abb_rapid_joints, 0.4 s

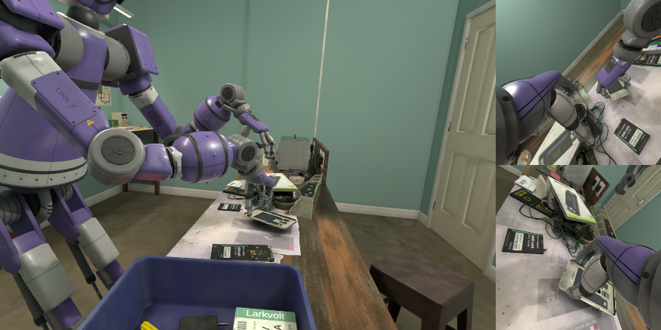R joints 62 0 -51 70 39 -59 -15, 515 135 42, 1 2 -100, 49 87 2, 56, tips 14 11 124, 24 81 125, 7 84 125, -10 42 56. L joints 40 28 4 119 40 -97 -5, 481 256 193, 0 0 -100, -94 34 0, 96, tips 15 12 123, 23 -106 124, 6 -106 125, -10 -42 89. Torso joints 454. Base. Camera 598 -627 329, -15 97 -20, 99 16 5
T_ROB_R: MoveAbsJ [62.5,0.1,-51.3,70.0,39.0,-58.8,-15.0], vmax, fine, tool0;
T_ROB_R: g_MoveTo 56.1;
T_ROB_R: Set_thumb [14.0,11.3,124.4];
T_ROB_R: Set_index [23.7,81.0,125.4];
T_ROB_R: Set_middle [6.5,83.9,125.1];
T_ROB_R: Set_ring [-9.9,42.3,56.5];
T_ROB_L: MoveAbsJ [40.4,28.2,3.9,118.7,39.9,-96.8,-4.6], vmax, fine, tool0;
T_ROB_L: g_MoveTo 96.0;
T_ROB_L: Set_thumb [15.0,12.1,123.1];
T_ROB_L: Set_index [23.0,-105.5,124.3];
T_ROB_L: Set_middle [5.8,-106.2,125.3];
T_ROB_L: Set_ring [-10.4,-42.2,89.2];
Set_torso [454.0];
Set_base [0.0,0.0,0.0];

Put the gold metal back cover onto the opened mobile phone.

T_ROB_R: MoveAbsJ [62.5,0.3,-51.3,71.0,38.9,-59.6,-14.5], vmax, fine, tool0;
T_ROB_R: g_MoveTo 41.7;
T_ROB_R: Set_thumb [15.4,25.2,123.3];
T_ROB_R: Set_index [22.7,73.2,124.6];
T_ROB_R: Set_middle [6.5,78.0,124.1];
T_ROB_R: Set_ring [-9.9,42.3,56.4];
T_ROB_L: MoveAbsJ [40.2,28.0,4.4,118.7,40.5,-96.4,-4.8], vmax, fine, tool0;
T_ROB_L: Set_thumb [15.0,10.2,123.5];
T_ROB_L: Set_index [23.7,-103.1,124.8];
T_ROB_L: Set_middle [5.9,-104.2,125.3];
T_ROB_L: Set_ring [-10.0,-39.9,66.2];
Set_base [-0.1,-0.2,0.0];
